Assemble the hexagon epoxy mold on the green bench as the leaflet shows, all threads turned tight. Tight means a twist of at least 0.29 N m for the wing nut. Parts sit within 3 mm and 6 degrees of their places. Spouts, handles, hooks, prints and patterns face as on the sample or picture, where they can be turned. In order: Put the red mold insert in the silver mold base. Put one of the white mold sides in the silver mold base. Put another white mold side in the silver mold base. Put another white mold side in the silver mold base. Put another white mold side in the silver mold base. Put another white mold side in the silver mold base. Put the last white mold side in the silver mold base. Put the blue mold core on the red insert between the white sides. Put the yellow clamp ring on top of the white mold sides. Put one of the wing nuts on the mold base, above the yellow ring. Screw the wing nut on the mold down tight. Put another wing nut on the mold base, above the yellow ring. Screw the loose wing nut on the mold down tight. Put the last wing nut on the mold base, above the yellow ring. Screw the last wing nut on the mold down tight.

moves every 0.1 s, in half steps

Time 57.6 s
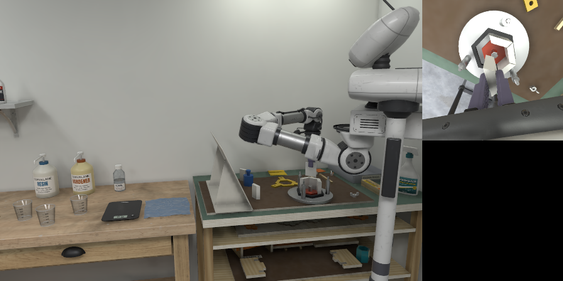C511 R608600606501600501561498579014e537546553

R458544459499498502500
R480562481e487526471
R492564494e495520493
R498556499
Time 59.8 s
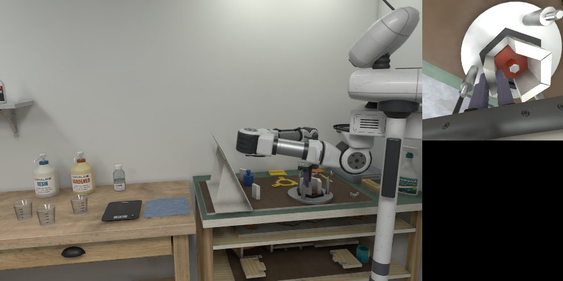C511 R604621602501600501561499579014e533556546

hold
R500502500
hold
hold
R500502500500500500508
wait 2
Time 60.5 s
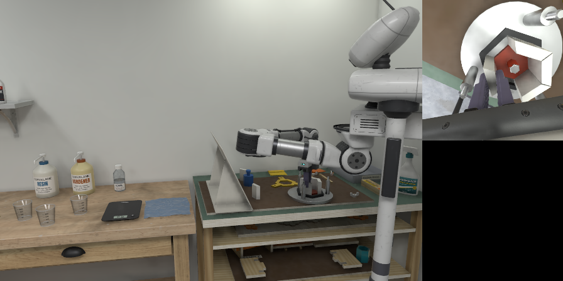C511 R604621602500600501561499579015e533556546

hold
hold
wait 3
R500486500
R500470500
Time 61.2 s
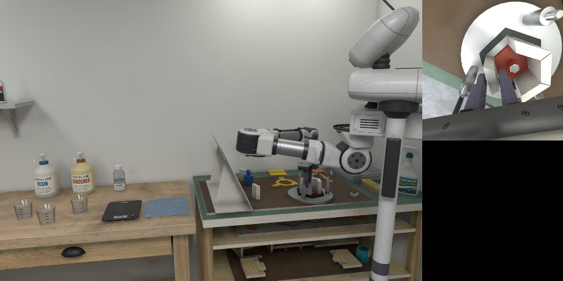C511 R604620602500600501561499579022e533556546

R500446500
R493432501500502500513
R472438502498506499500
R445460504498512499500e493492450
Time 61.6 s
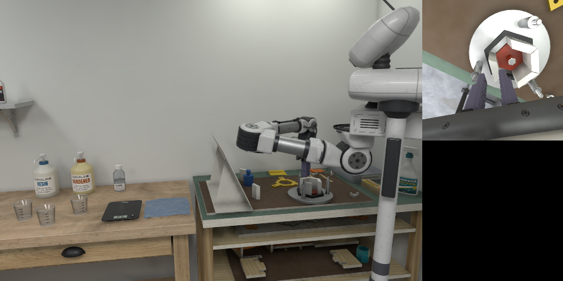C511 R601608602501600500563499578026e533552543

R411486508500518500500e492510434
R386502513500522500500e489528423
R373516513500526500500e492540427
R369522511499528502500e496532436
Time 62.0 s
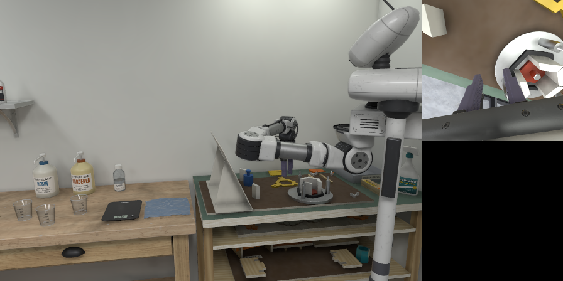C511 R579609605501600500574499567035e531556529

R369526511499528502500e499528448
R372528511499526502500e501528462
R383530511500524500500e500526469
R399532510499522502500
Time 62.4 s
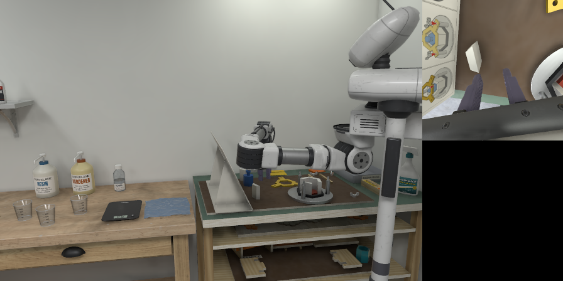C511 R554614607501600500585499553035e531562521

R429530508501516503500
R460524505
R483514503502504501500
hold
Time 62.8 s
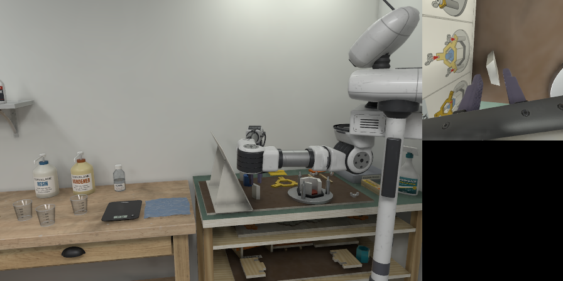C511 R547618608501600500588499548035e531565519

hold
hold
hold
R502512501499500502491
R502526501
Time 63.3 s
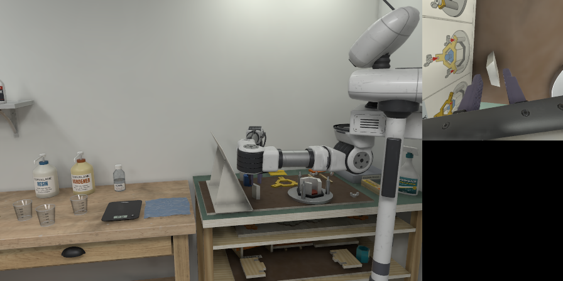C511 R547619608500600500588500548035e531566519

R502534501
R500532500
R500520500
hold
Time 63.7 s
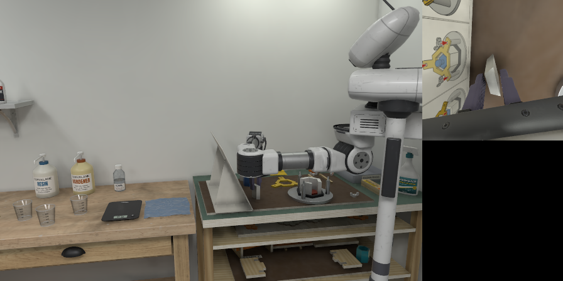C511 R547625608500600500588500548026e531569519

hold
R500500500500498500485
hold
hold
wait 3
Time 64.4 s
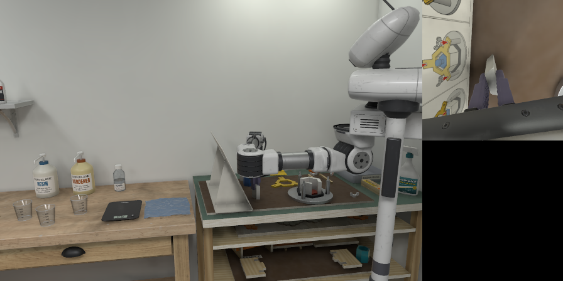C511 R547625608500600500588500548014e531569519

R505488498500504500500
R516474499500512500500
R539458497500528500500e499472502
R563448493500546500500
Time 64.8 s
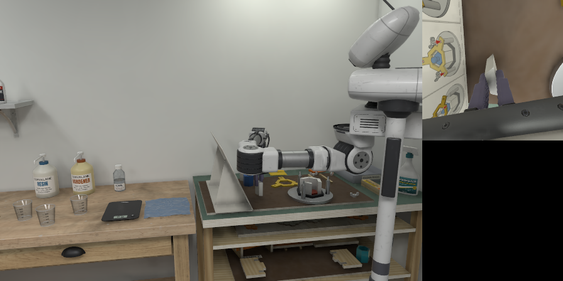C511 R552619608499600500593500537014e531567520

R589442491500564500500
R606438488499576497500
R616436486499582497500e500472540
R620436488499586497500e499472551
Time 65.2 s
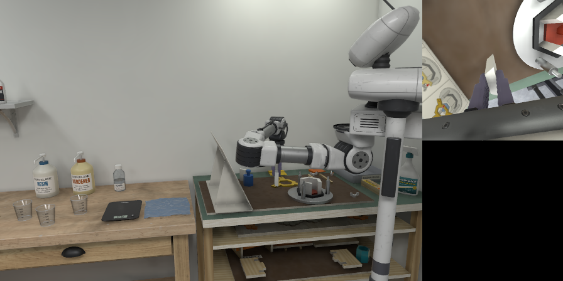C511 R573607605499600500599501485014e531561525

R622440487501588498500e502476563
R624446488499588497500e505472576
R627462487498590499500e513448582
R627480487498590499500e517452591
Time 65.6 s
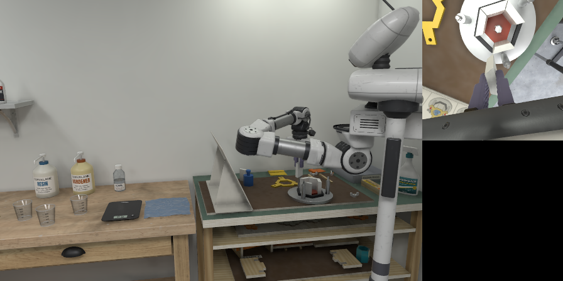C511 R598598602499600499572500431014e532554539

R614502487501580498500e518482589
R592520490500564496500e517510582
R557532493499540497500
R529532496498520499500
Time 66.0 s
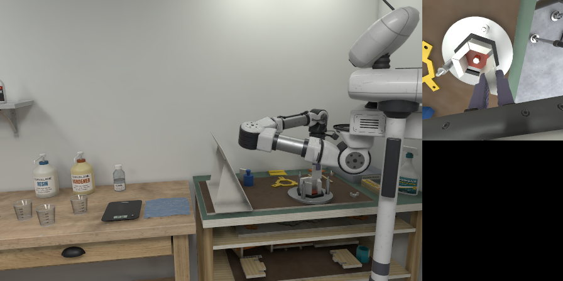C511 R613601600500600499541499409014e536552555

R509520500500508500500
hold
hold
hold
R497510501
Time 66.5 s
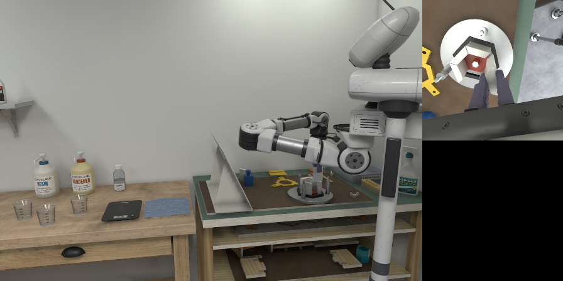C511 R614604600500600499538499408014e536554556

R496524503
R496540503
R499550502
R500552500
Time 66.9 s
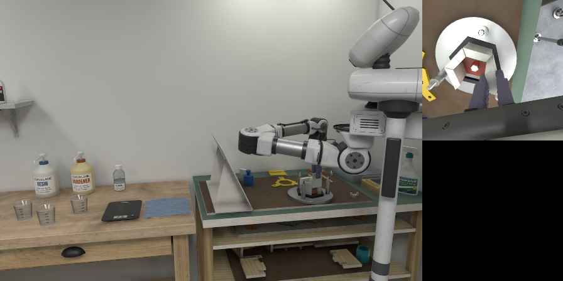C511 R614612601500600499538499408014e535558556

R499548502
R498536504
R498524504e498506499
R499514502
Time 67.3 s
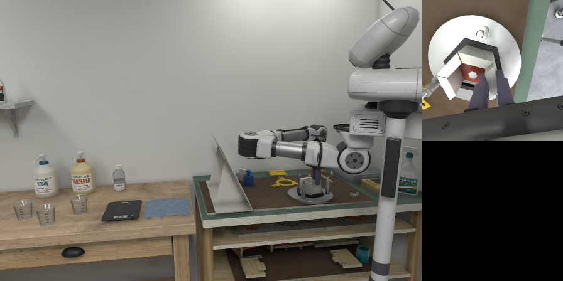C511 R613619601500600499538499408014e535562557

R499508502
hold
R500502500
hold
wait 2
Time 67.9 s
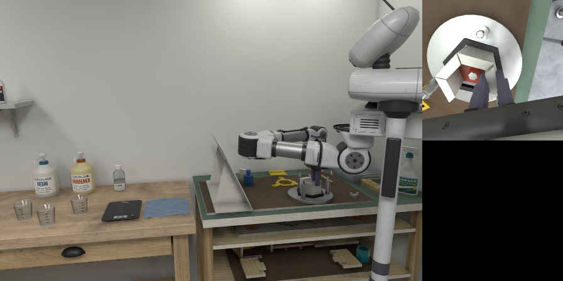C511 R613620601500600499538499408014e535562557

R500506500
R503512499
R503512499
R500508500
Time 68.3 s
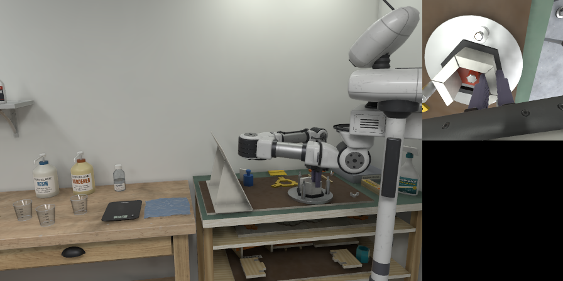C511 R614621601500600499538499408014e535563557

hold
hold
R500502500500500500510
R500502500500500500508
hold
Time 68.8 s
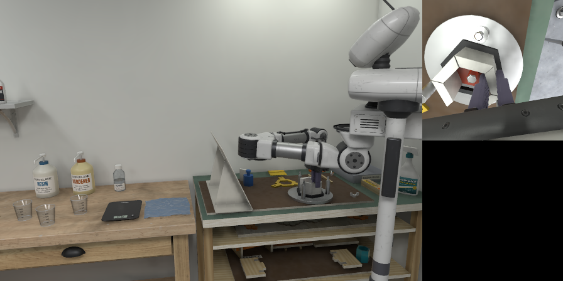C511 R614622601500600499538499408018e535563557

hold
hold
hold
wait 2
R500486500
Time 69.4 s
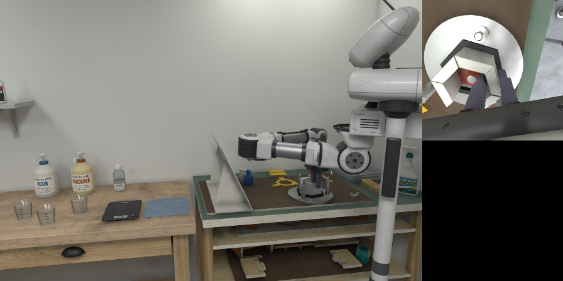C511 R614622601500600499538499408022e535563557

R497468501500500500513
R489450508500502500500
R480440519500508500500
R454444544500520500500
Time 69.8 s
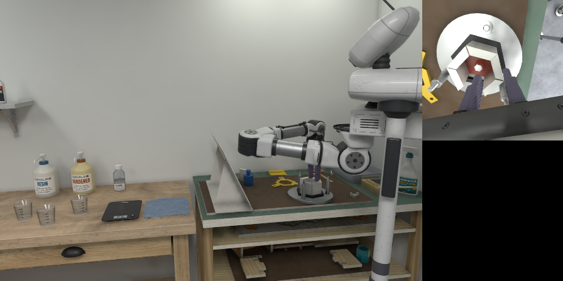C511 R611612604500600499535499406035e535560556

R427458567500530500500e495492479
R408476582500538500500e496502485
R401486587500542500500e498508495
R401498592500542500500e498518504
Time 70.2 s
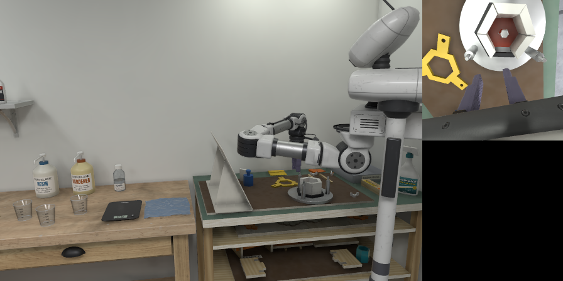C511 R593606620500600499509499400035e534560553

R399504593502542501500e504514515
R401510592502542501500e506512523
R399510591502542501500e509512531
R401512592500542500500e511512537
